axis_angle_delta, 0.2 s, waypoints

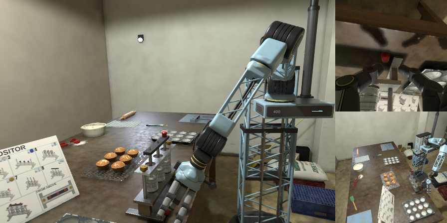R 627 -593 71, -4 -51 -86, 99 -12 2, 31, tips 0 -28 176, 30 125 157, 0 26 178, -30 124 157. Base. Camera 1363 -534 566, -98 -9 -20, -9 100 -3

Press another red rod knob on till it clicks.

position: -0.1 -0.2 -0.4; rotation: -0.88 0.14 0.45 5.5; gripper: 3.1; thumb: 0.0 0.0 0.0; index: 0.0 -0.1 0.0; middle: 0.0 0.0 0.0; ring: 0.0 0.0 0.0
base: 0.0 0.0 0.0
